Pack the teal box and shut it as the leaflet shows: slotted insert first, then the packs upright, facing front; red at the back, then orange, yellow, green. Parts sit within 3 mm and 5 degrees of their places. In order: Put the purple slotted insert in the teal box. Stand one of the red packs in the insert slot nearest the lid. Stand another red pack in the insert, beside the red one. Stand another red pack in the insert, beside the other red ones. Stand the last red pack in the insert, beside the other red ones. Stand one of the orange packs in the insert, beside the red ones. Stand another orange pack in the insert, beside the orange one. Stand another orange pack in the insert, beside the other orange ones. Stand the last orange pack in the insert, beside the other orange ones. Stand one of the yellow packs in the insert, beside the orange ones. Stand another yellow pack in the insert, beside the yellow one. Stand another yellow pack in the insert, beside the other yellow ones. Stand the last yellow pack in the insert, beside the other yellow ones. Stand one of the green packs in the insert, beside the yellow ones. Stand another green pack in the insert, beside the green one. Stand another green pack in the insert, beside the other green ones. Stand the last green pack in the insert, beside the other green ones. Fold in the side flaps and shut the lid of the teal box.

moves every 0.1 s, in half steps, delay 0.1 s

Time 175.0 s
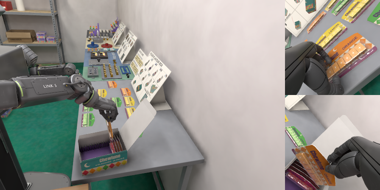C529 R474608394513599500591488540000t513535604i520544606m505544605r491535547l482535543e410547322 L411659532501600500401501483018t514482590i514439591m505463562r491466555l482467550e314620518

R473500610
R473518610500504500500
R476532604
R480556590e541524585 Li499499502
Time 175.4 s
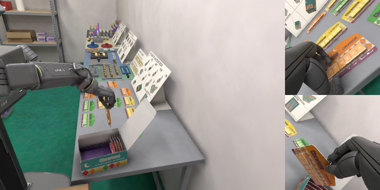C529 R470607413513599499592488538000t513535604i520544606m505544605r491535547l482535543e417544336 L411659532501600500401501483018t514482590i514439591m505463562r491466555l482467550e314620518

R486576571502502500500e536536573 Lt499500501
R489594545e532550554
R493598525 Lt499500500
R495582509 L496504500500500502500
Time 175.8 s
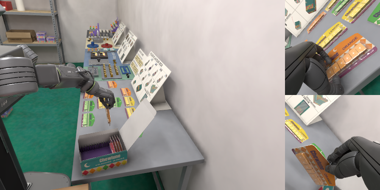C529 R467619427513599499592489537000t513535604i520544606m505544605r491535547l482535543e423550350 L411659532501600500401501483018t514482591i514440591m505463562r491466555l482467550e314620518

R498558504e515550508
R498530500e508532501 Li499498502
Re504518498
R498502498t501512495i498493496m499493496r500501500
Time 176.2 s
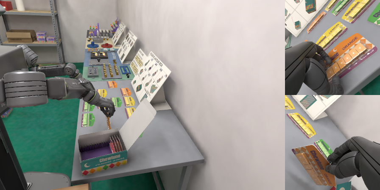C529 R466631429513599499592489537000t513535604i520544606m505544605r491535547l482535543e426558353 L411659532501600500401501483018t513482591i514440591m505463562r491466555l482467550e314620518

Li499498501
L498504500
Li499498501
R498508500
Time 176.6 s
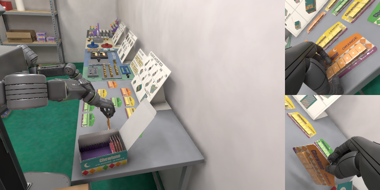C529 R466632429513599499592488537000t513535604i519544605m505543605r491536547l482536543e427559352 L411659532501600500401501483018t513482591i514439591m505463562r491466555l482467550e314620518

R498516500
R498520498 Li499497502
R498516498 Lt501500500
R498510498
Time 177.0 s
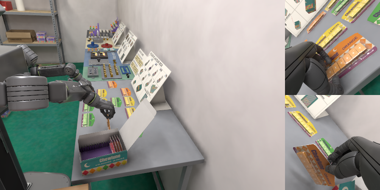C529 R466634429513599499592489537000t513535604i519544605m505543605r491536547l482536543e427561352 L411659532501600500401501483018t513482590i514440591m505463562r491466555l482467550e314620518

R498506500
R498504504
R495506507e503516506
R494506513e505524509
